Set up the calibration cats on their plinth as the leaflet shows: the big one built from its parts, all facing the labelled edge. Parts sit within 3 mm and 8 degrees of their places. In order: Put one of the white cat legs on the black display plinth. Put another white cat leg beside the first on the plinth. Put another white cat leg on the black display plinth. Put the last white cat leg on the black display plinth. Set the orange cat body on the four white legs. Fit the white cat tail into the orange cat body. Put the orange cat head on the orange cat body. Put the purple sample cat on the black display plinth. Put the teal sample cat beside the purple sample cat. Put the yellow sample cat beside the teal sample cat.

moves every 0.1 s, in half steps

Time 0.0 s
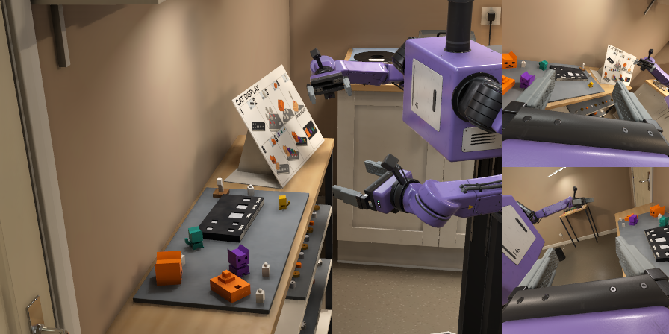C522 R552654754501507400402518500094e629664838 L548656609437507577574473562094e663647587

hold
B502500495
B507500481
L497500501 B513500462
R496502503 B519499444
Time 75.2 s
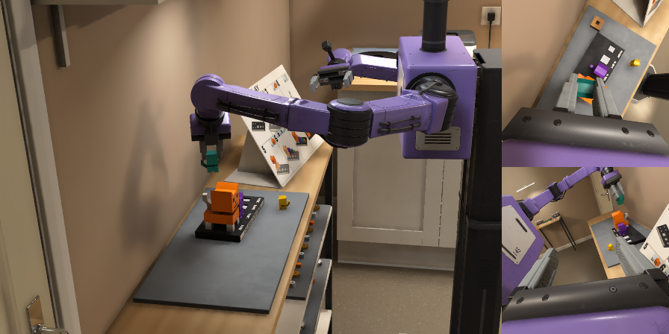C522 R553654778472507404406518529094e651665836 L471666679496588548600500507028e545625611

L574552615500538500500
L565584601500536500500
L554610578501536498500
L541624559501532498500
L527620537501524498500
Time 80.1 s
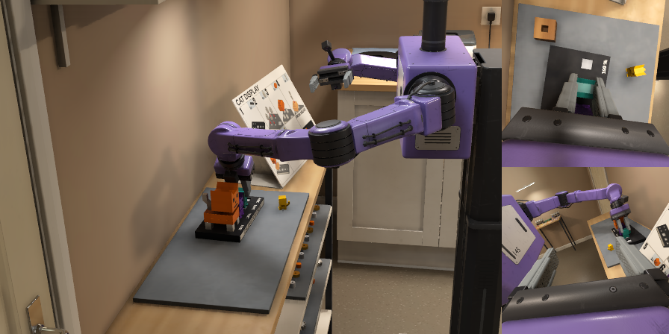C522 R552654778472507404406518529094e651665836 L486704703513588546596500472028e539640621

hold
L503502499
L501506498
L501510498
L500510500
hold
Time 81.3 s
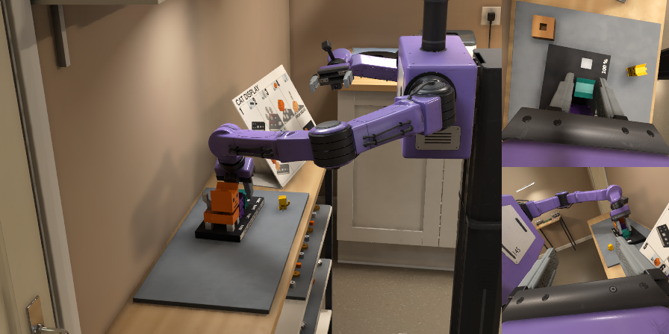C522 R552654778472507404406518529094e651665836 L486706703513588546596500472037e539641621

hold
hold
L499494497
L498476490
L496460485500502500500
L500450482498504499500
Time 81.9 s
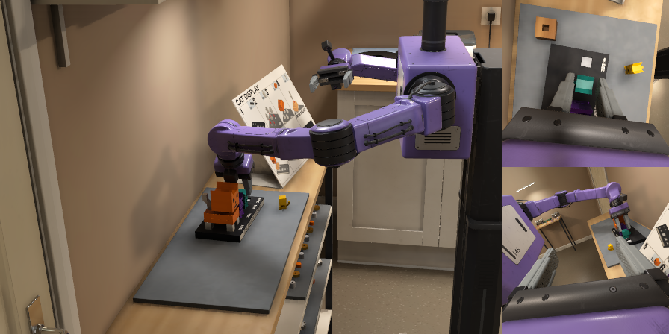C522 R552654778472507404406518529094e651665836 L486702701513588546596501471037e539639620

L508454484496510500500
L524468491492524503500
L539482501486540507500
L552492507482554509500
L557498509479562512500
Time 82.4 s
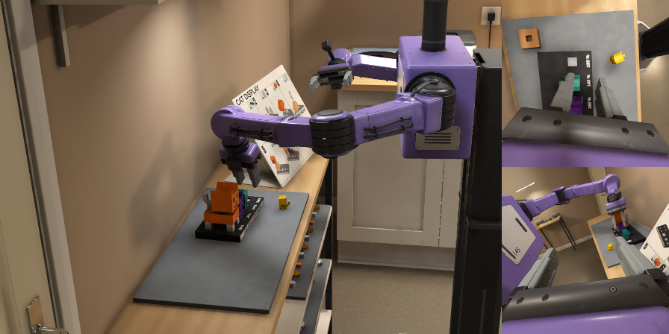C522 R552654778472507404406518529094e651665836 L491696700519591536588501453037e539634620

L559502510478566514500
L559504510479566517500
L557508511483566518500
L555514510484566519500
L552518511486566520500
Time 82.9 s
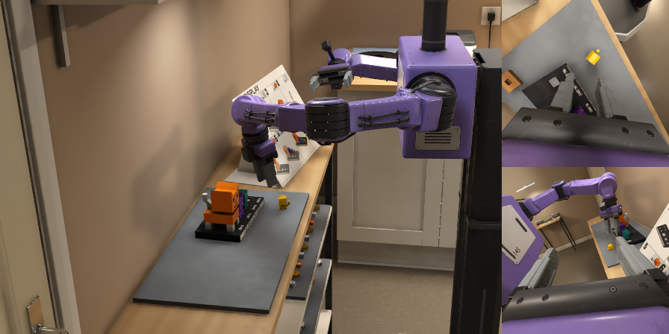C522 R552654778472507404406518529094e651665836 L505698703517598511550501413037e536628625

L549522514490564522500
L541526513492560523500
L532530511495554520500
L523536507495542515500
L515536505498528510500
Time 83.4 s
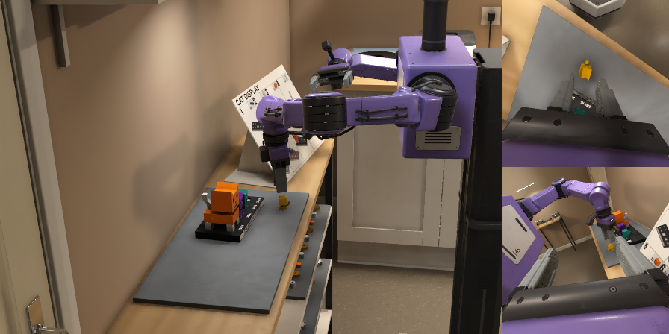C522 R553654778472507404406518529094e651665836 L513704705505600500511500401037e535625628

hold
L504512502
hold
hold
hold
L500520500
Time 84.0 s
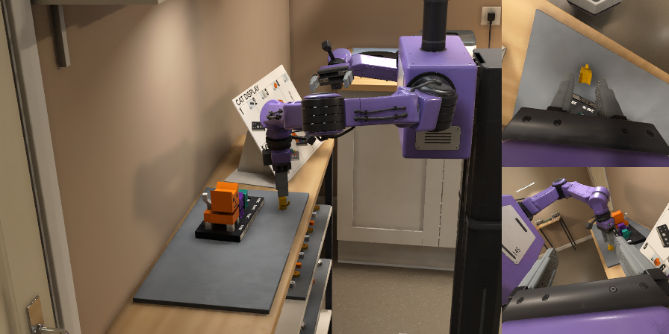C522 R552654778472507404406518529094e651665836 L514707705504600500507500400037e535626629

L500540500
L503552499e496534505
L500544500500500500493
L500528500
L500514500
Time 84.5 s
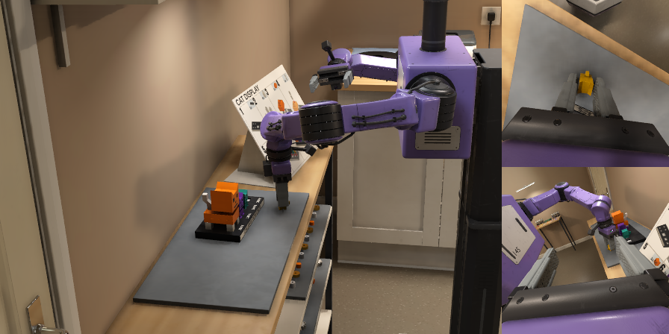C522 R552654778472507404406518529094e651665836 L514715705504600500507499400030e534631630

hold
hold
hold
L500500500502500501480
hold
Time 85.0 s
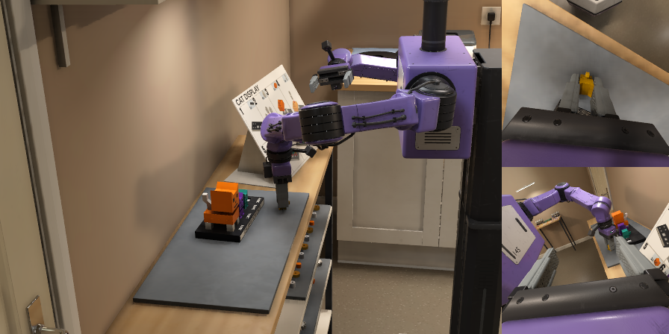C522 R552654778472507404406518529094e651665836 L514716705503600500507500400020e534631630

hold
hold
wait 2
L500482500500498500500
L498464499500492500500
L496454500500474500500
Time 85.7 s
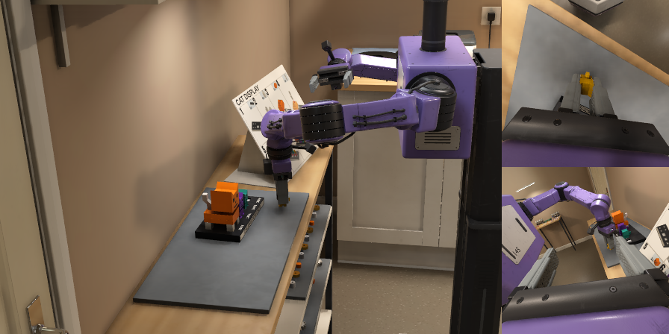C522 R552654778472507404406518529094e651665836 L514712705503600501510500401020e534630629

L493458501498456499500
L492466503498440499500
L489470504500432500500
L487474505500430500500
L485476504500428500500
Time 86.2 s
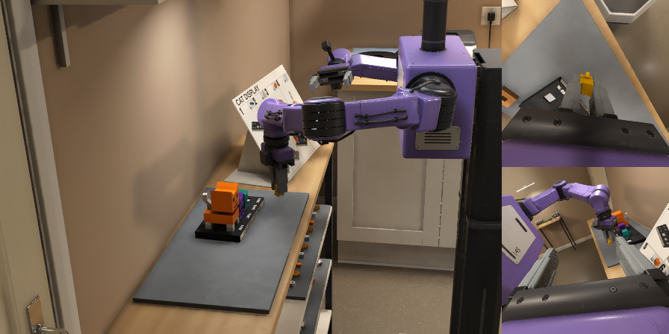C522 R552654778472507404406518529094e651665836 L512705706503600502554500416020e535628628

L482478505500428500500
L482480505500428500500
L480484506500430500500
L477484507500428500500
L475486506500428500500e497510505
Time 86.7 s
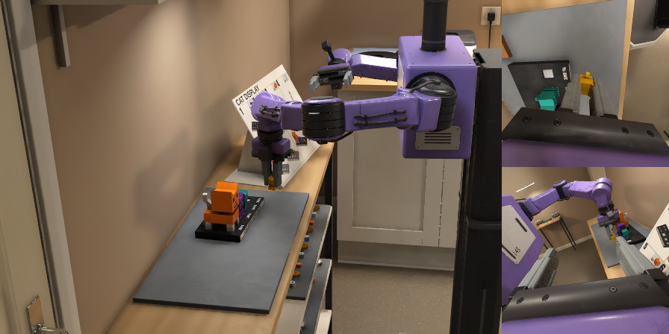C522 R552654778472507404406518529094e651665836 L507701707502600503590499456020e535628629

L477486507502428501500e497510507
L477488507500428500500e497510507
L475490506499428502500e495506511
L472492507499428502500e495510511
L472492507499428502500
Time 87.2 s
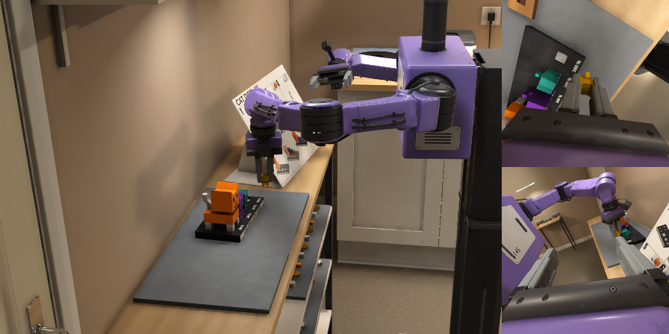C522 R552654778472507404406518529094e651665836 L501698709500600503600500510020e534630630

L472494507502428501500
L475496506500428500500
L473496505500428500500
L475498506500430500500
L474500508500430500500
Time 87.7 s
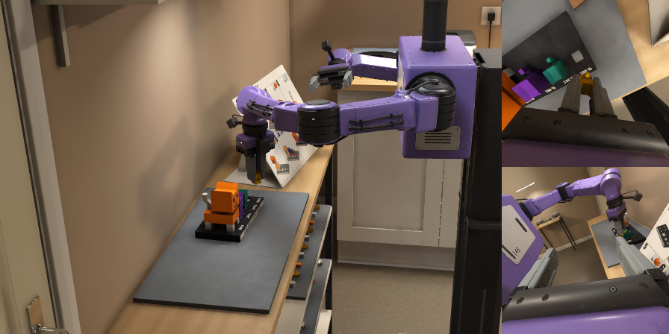C522 R552654778472507404406518529094e651665836 L496698710498600503580500560020e533632633

L474500508500428500500
L475502506499428502500
L473504505501430503500
L476508504501438503500
L478512505500448500500
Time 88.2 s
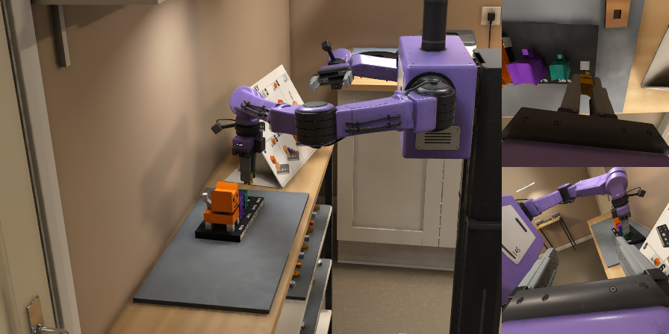C522 R552654778472507404406518529094e651665836 L490699711497600502539500592020e532634637

L485526504500466500500
L492540503500482500500
L497548501
L498544499
L501534498
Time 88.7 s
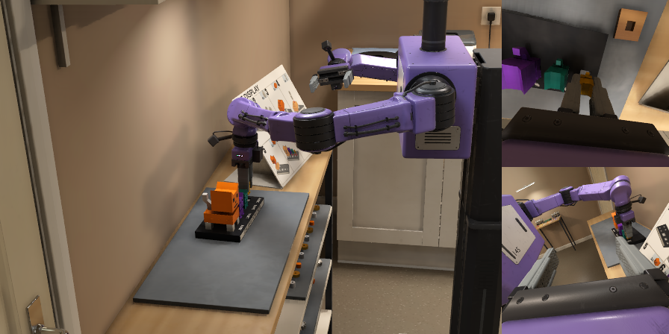C522 R552654778472507404406518529094e651665836 L488707712497600501528500596020e531638639

L500524500
L502512501
hold
hold
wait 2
L501504498
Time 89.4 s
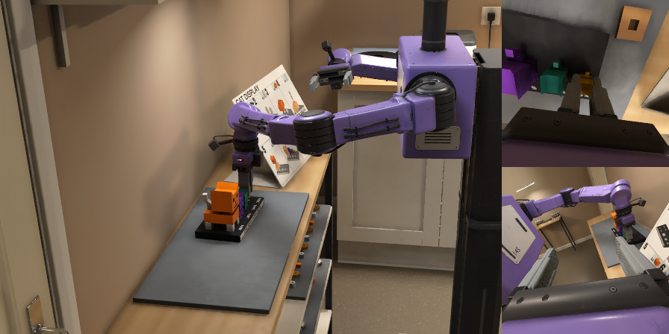C522 R552654778472507404406518529094e651665836 L489709712496600501528500596020e531640639

L501506498
L501510498
L500510500
L500510500e502516501
L500510500e502516501
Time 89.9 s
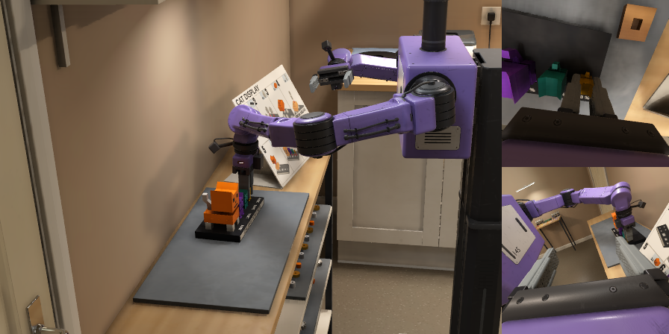C522 R552654778472507404406518529094e651664836 L489711712497600501528500596020e531641639

L500508500e502512501
hold
hold
hold
hold
L500502500500500500510
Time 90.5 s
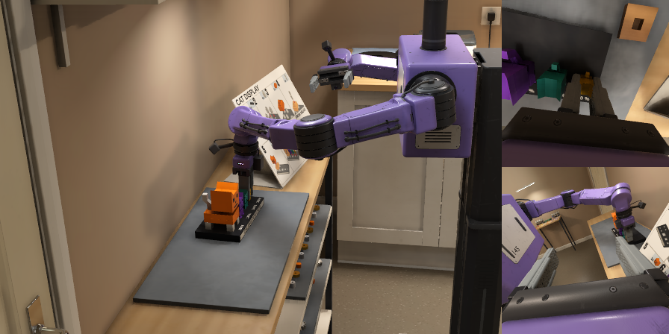C522 R553654778472507404406518529094e651664836 L489712712496600501528500596020e532643639

L500502500500500500506
hold
hold
L500486500
L500464500
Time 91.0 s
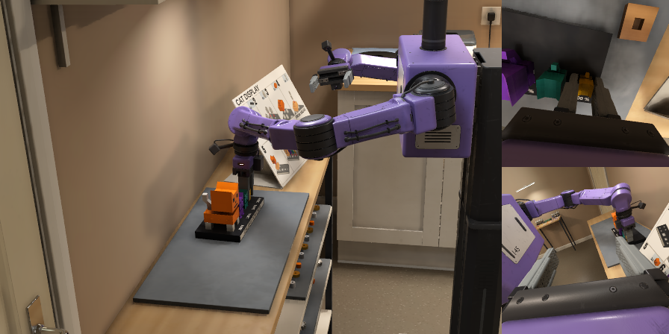C522 R552654778472507404406518529094e651664836 L489712712497600501528500596026e532643639

L501430498502500505500
L504396497504500515500
L512368493510500531500
L527354486513500544500
L544358477516500554500
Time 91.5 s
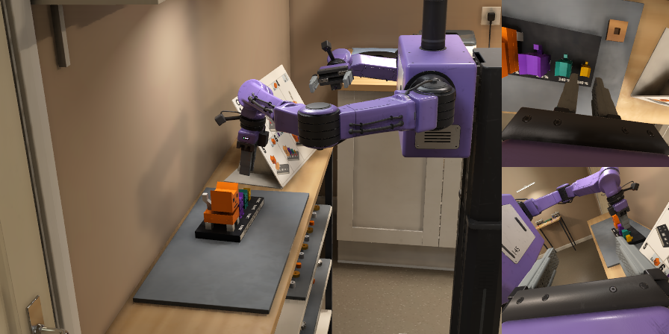C522 R552654778472507404406518529094e651664836 L490690711481598506528500596026e534632630

L563370465517500559500
L572402461516500554540
L568442464513500544540
L550478475509500528540
L527496486504500515537
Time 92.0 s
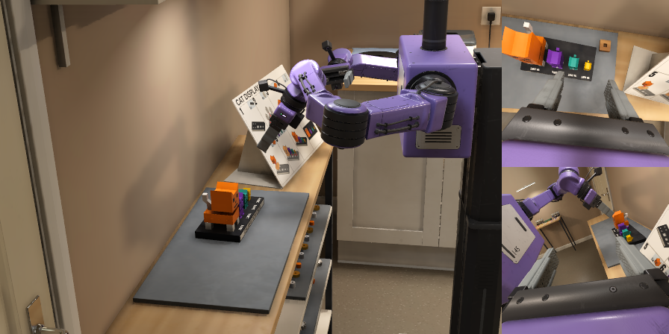C522 R553654778472507404406518529094e651664836 L504670704447583516528500596067e545626612

hold
hold
hold
hold
hold
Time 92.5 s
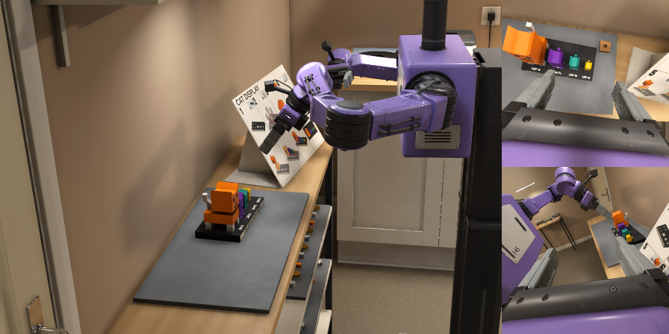C522 R552654778472507404406518529094e651664836 L505670703445582516528500596094e546626611

L500500500
hold
hold
hold
hold
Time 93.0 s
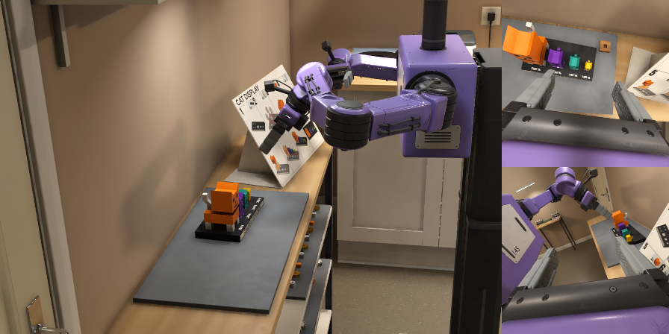C522 R552654778472507404406518529094e651664836 L505670703445582516528500596094e546626611

hold
hold
hold
hold
hold
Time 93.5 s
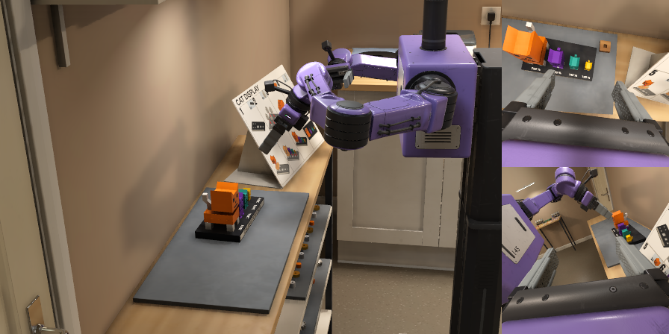C522 R552654778472507404406518529094e651664836 L505670703445582516528500596094e546626611

done
